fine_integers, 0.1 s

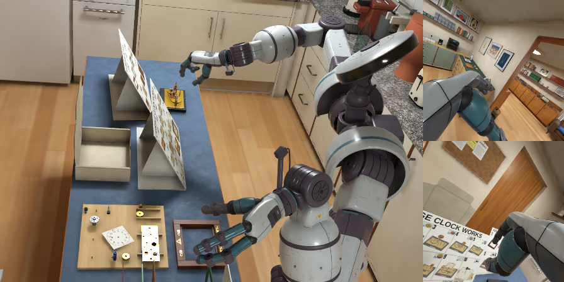R 591 -483 337, 37 -15 -92, 90 -18 39, 23, tips 21 27 153, 23 87 154, 8 54 92. L 469 636 609, 90 3 -44, -2 -99 -11, 119, tips 21 14 152, 30 -130 154, 6 -130 154. Base. Camera 520 1418 1396, -3 -81 -58, -99 -7 15
59150,-48269,33674,21573,17339,2744,2337,2147,2695,15290,2251,8749,15435,824,5395,9230,46941,63592,60933,-25910,1145,-16154,11900,2137,1351,15194,2992,-12958,15360,575,-13009,15449,0,0,0

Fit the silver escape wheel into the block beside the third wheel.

58789,-42744,34687,21082,17722,2942,2426,2148,2664,15316,2231,8888,15454,794,5397,9272,46967,63569,60946,-25912,1156,-16161,11900,2133,1348,15195,2992,-12955,15362,574,-13005,15449,0,0,-1
